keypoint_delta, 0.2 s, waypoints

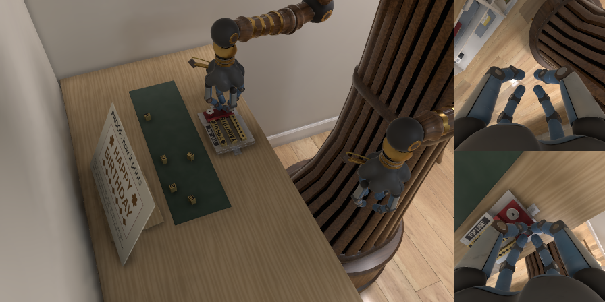R -2 979 992, 0 100 1, 90 0 44, 18, tips 0 -19 179, 19 0 179, 0 19 178, -18 0 179. L 420 1009 636, 0 100 0, -42 0 91, 34, tips 0 27 179, 27 0 179, 0 -27 178, -27 0 179. Base. Camera 1844, 0 78 63, 100 0 0

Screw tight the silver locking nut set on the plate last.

R501503500507501503492501496t500505500i495500500m500496500r505500500 L500500500498500504502500496t500500500i500500500m500499500r500500499 B500500500
